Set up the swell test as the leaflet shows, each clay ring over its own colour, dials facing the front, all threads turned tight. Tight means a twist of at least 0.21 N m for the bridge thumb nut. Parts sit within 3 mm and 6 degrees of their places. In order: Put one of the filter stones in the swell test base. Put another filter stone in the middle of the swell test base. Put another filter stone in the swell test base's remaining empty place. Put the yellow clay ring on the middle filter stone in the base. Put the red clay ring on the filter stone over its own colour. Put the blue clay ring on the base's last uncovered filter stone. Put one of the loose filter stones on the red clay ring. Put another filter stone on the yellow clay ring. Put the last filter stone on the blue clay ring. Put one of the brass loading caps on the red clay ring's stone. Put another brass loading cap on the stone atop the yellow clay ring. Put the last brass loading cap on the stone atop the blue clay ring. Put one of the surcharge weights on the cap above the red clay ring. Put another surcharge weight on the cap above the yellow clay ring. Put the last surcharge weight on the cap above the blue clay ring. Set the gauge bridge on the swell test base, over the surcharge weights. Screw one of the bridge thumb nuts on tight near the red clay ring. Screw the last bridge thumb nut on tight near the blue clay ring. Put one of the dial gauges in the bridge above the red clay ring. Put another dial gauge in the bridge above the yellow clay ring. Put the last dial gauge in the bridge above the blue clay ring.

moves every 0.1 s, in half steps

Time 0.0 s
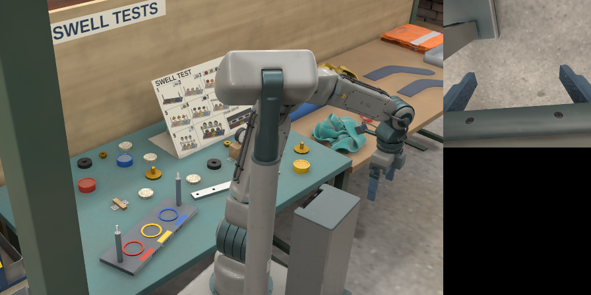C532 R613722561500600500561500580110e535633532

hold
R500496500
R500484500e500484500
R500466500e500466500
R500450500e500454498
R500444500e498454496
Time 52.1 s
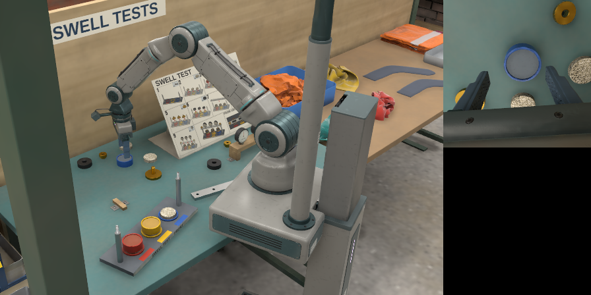C532 R420768675500600500465500594074e479651646

R497512508
hold
hold
hold
R502518500
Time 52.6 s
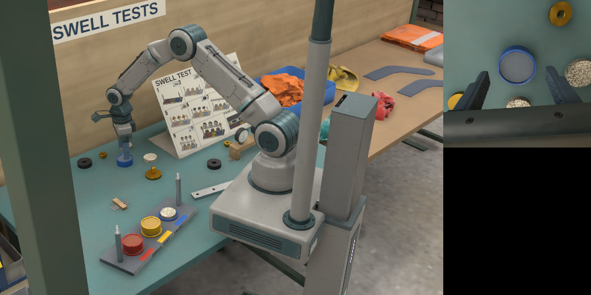C532 R419769676500600500465500594074e478652646

R502536500
R500546500
R498540500
R500524500
R500508500
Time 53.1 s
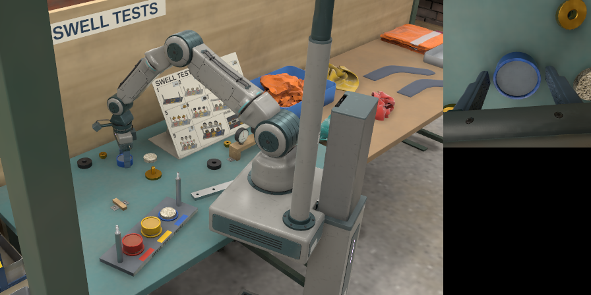C532 R419778676500600500465500594074e475658648

hold
R500500500500500500473
R500500500
hold
hold
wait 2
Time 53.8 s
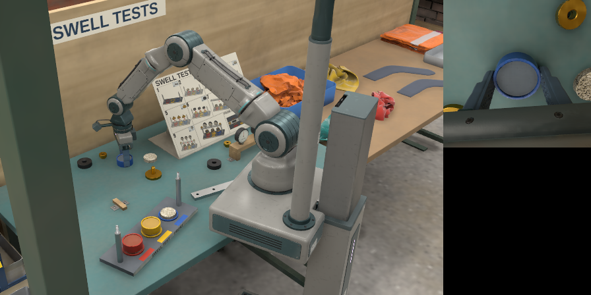C532 R419778676500600500465500594058e475658648

R502470498
R503436490
R507406465
R512402435
R518424404
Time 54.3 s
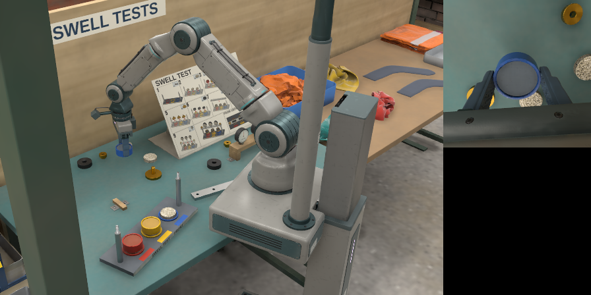C532 R421763670500600501465499594058e481646642

R524456381
R533484373
R539494372
R549498375
R558498379
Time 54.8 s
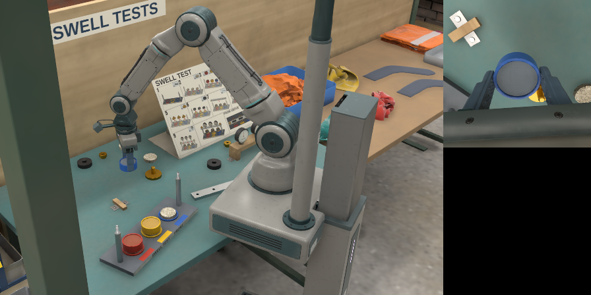C532 R430757636500600501465499594058e486632625

R568498386
R577498391
R587500398
R594500403
R596508409
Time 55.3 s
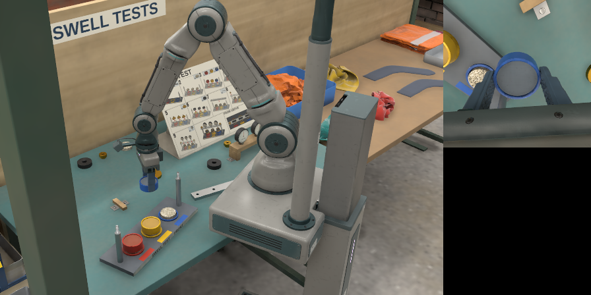C532 R449757612499600501465499594058e494623610

R593516418
R573532437
R549540460
R523532482
hold
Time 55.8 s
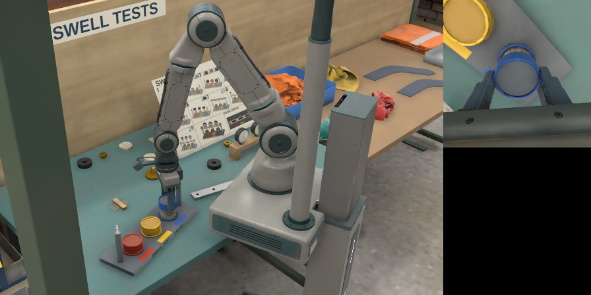C532 R464765598500600500465500594058e493623601

hold
hold
hold
hold
R500512498
R500526498
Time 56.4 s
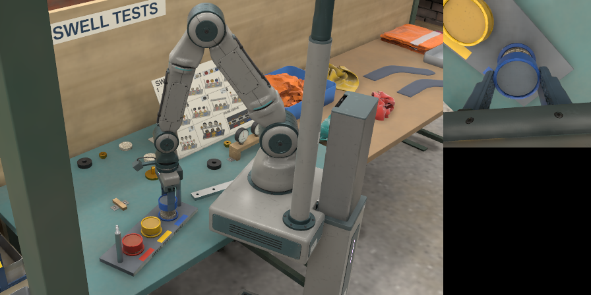C532 R464765598500600500465500594058e492623601

R500532498
R498526500
R500516502
R500512502500500500511
hold
